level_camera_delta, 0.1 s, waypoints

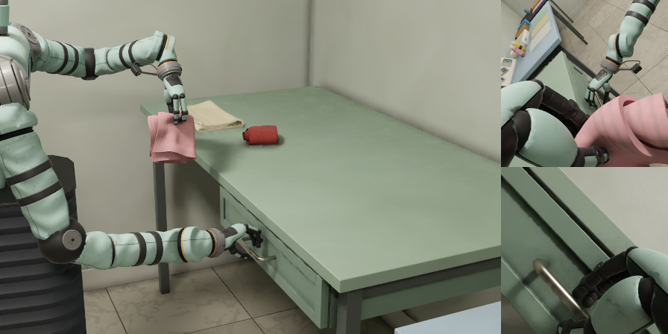R -1 736 1496, 51 76 40, 60 -65 47, 24, tips 13 20 105, 18 56 105, 4 57 105. L -193 481 1732, 2 100 -4, -51 5 86, 8, tips 14 -26 104, 18 -47 105, 3 -47 104. Base. Camera 1445, 0 33 94, 100 0 0

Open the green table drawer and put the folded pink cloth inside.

R499499499500499501491t500505500i500495500m500496500 L500500499500500500492t501484495i498509496m500505498 B499500500
